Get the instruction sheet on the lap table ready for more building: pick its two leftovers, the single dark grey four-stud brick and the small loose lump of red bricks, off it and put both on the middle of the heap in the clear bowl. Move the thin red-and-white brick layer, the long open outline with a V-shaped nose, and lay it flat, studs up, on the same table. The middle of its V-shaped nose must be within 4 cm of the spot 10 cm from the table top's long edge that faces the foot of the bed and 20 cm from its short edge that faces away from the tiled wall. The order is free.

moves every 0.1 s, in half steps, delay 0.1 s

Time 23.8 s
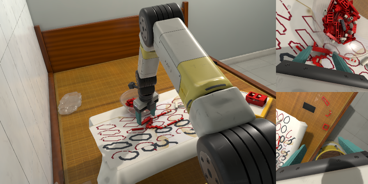C530 R628595435500600500590500457110e624506349 L494676484494596528579487560074e512544408

hold
L502500499
hold
L501500497500500500482
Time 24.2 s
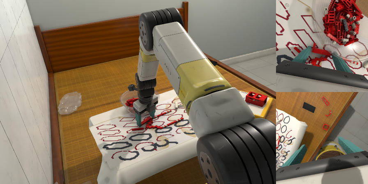C530 R628595435500600500590500457110e624506349 L494678485494596528579487560074e511546409

hold
hold
hold
hold
hold
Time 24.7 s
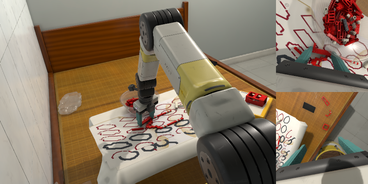C530 R628595435500600500590500457110e624506349 L494678485494596528579488560063e512547409

hold
hold
L500490496500500500504
L503478492
L505460485
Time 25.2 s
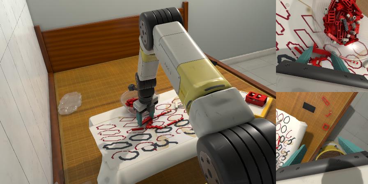C530 R628595435500600500590500457110e624506349 L494677484494596528579488560063e511546408

L506444478
L508426473498502501500
L508414473
L500420500497502503500
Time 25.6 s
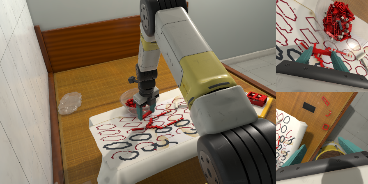C530 R628595435500600500590500457110e624506349 L495664480494596527579488560063e513535404

L491438532494502507500
L482466563494502507500
L479490586494504507500
L474500595494504507500
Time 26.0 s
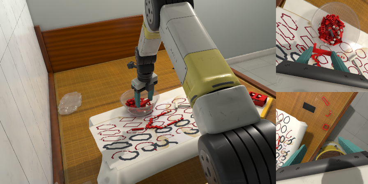C530 R628595435500600500590500457110e624506349 L493653489491597524581494559063e516532403

L473504593496502506500
L477516576500502504500
L484528561500502504500
L491536541
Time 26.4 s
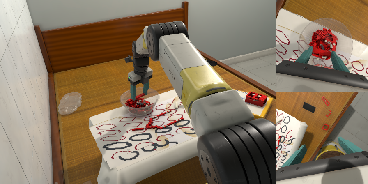C530 R628595435500600500590500457110e624505349 L487657508488597520582499557063e516556413

L495540519
L498532505
L502522499
L501510497
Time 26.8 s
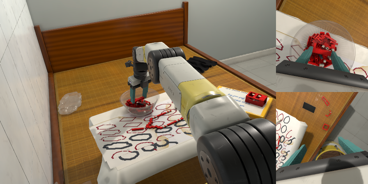C530 R628595435500600500590500457110e624505349 L486665513487597520582500557063e515576415

L500502496
hold
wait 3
L502496495
L503496492
